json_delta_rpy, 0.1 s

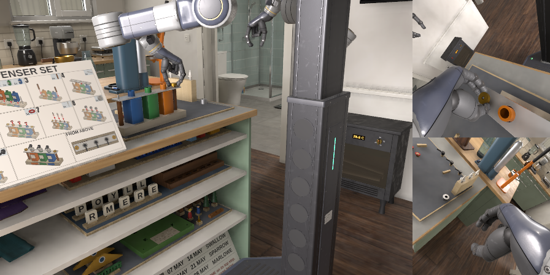R 388 -376 1146, 0 0 -100, 97 26 0, 34, tips 15 22 124, 24 72 126, 6 71 125, -10 40 66, -21 39 59. L 459 53 1026, 0 0 -100, 49 87 0, 19, tips 14 -29 125, 24 -63 125, 6 -62 125, -10 -43 56, -22 -41 51. Base. Camera -580 916 1247, 67 -67 -32, -71 -70 -3

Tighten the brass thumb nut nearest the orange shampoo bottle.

{"left": {"position": {"x": -0.3, "y": 0.4, "z": 0.4}, "rotation": {"roll": 0.1, "pitch": -0.1, "yaw": 10.4}, "grip": 0.25, "thumb": {"thumb_x": 0.0, "thumb_y": 2.0, "thumb_z": 0.2}, "index": {"index_x": 0.0, "index_y": -2.0, "index_z": 0.1}, "middle": {"middle_x": 0.0, "middle_y": -1.7, "middle_z": 0.2}}}
